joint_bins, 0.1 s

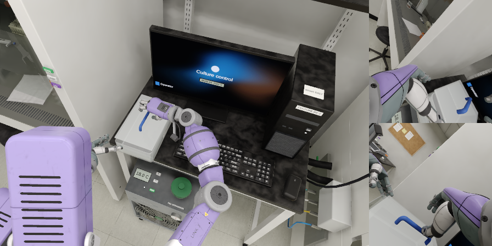R joints 103 21 -72 63 -51 45 110, 635 73 173, 25 53 -81, 3 83 55, 43, tips 15 18 125, 24 76 125, 6 76 125, -10 40 66. L joints 24 22 -14 141 -11 -77 130, 492 175 94, 83 -49 -27, -38 -85 37, 96, tips 15 12 123, 21 -102 126, 4 -106 126, -13 -107 121. Torso joints 442. Camera 71 -250 1016, 55 16 -82, 35 -94 5

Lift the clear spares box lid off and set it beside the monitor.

128 127 128 126 128 129 127 116 128 128 128 128 128 128 128 128 128 128 128 128 129 128 128 128 128 127 128 255 128 128 128 128 128 128 128 128 128 128 128 128 128
